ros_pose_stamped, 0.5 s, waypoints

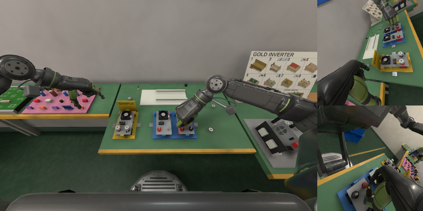R 347 -118 61, 1 0 -100, -44 90 0, 7, tips 18 29 107, 19 57 108, 7 44 64, -10 42 58, -21 41 53. L 419 304 146, 0 0 -100, -58 82 0, 59, tips 15 4 124, 15 -97 125, 7 -44 74, -10 -40 66, -21 -39 59. Base. Head 0 50. Camera 99 1 500, 64 0 -77, 0 -100 0
right_pose: {position: {x: 0.3471, y: -0.1183, z: 0.0605}, orientation: {x: -0.224, y: 0.975, z: 0.000, w: 0.003}}
right_gripper: {position: 0.0068}
right_thumb: {thumb_x: 0.0175, thumb_y: 0.0286, thumb_z: 0.1069}
right_index: {index_x: 0.0186, index_y: 0.0567, index_z: 0.1084}
right_middle: {middle_x: 0.0068, middle_y: 0.0442, middle_z: 0.0644}
right_ring: {ring_x: -0.0097, ring_y: 0.0415, ring_z: 0.0579}
right_little: {little_x: -0.0213, little_y: 0.0409, little_z: 0.0526}
left_pose: {position: {x: 0.4191, y: 0.3039, z: 0.1463}, orientation: {x: 0.304, y: -0.953, z: 0.001, w: 0.000}}
left_gripper: {position: 0.0591}
left_thumb: {thumb_x: 0.0146, thumb_y: 0.0035, thumb_z: 0.1241}
left_index: {index_x: 0.0148, index_y: -0.0973, index_z: 0.1251}
left_middle: {middle_x: 0.0066, middle_y: -0.0437, middle_z: 0.0741}
left_ring: {ring_x: -0.0101, ring_y: -0.0402, ring_z: 0.0657}
left_little: {little_x: -0.0214, little_y: -0.0391, little_z: 0.0593}
base: {forward: 0.0000, left: 0.0000, turn_left: 0.000}
head: {pan: -0.002, tilt: 0.872}

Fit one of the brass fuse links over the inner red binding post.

right_pose: {position: {x: 0.3384, y: -0.1072, z: 0.0521}, orientation: {x: -0.257, y: 0.966, z: 0.002, w: 0.003}}
right_gripper: {position: 0.0000}
right_thumb: {thumb_x: 0.0176, thumb_y: 0.0307, thumb_z: 0.1052}
right_index: {index_x: 0.0191, index_y: 0.0518, index_z: 0.1059}
right_middle: {middle_x: 0.0068, middle_y: 0.0441, middle_z: 0.0651}
right_ring: {ring_x: -0.0099, ring_y: 0.0409, ring_z: 0.0583}
right_little: {little_x: -0.0209, little_y: 0.0409, little_z: 0.0525}
left_pose: {position: {x: 0.4189, y: 0.3039, z: 0.1463}, orientation: {x: 0.304, y: -0.953, z: 0.001, w: 0.000}}
left_gripper: {position: 0.0594}
left_thumb: {thumb_x: 0.0147, thumb_y: 0.0043, thumb_z: 0.1241}
left_middle: {middle_x: 0.0066, middle_y: -0.0438, middle_z: 0.0736}
left_ring: {ring_x: -0.0101, ring_y: -0.0403, ring_z: 0.0657}
left_little: {little_x: -0.0211, little_y: -0.0390, little_z: 0.0594}
base: {forward: 0.0000, left: -0.0001, turn_left: -0.001}
